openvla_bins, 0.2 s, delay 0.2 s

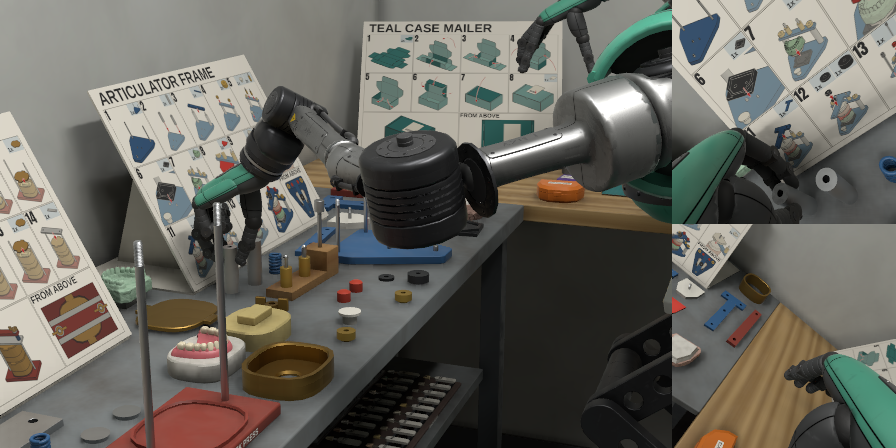R 377 -267 1870, 1 96 27, -93 -9 37, 96, tips 15 -12 123, 21 106 124, 4 106 125, -13 107 122, -28 104 102. L -139 40 1451, 1 96 27, 92 9 -37, 11, tips 15 -34 124, 24 -59 125, 6 -59 125, -10 -41 57, -21 -40 52. Base. Camera 479, -1 -96 -27

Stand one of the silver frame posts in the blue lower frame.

128 128 128 128 128 128 255 128 128 128 128 128 128 128 128 128 128 128 128 128 128 128 130 106 124 128 128 128 0 128 128 128 128 128 128 128 128 128 128 127 127 128 128 128 128 128 128
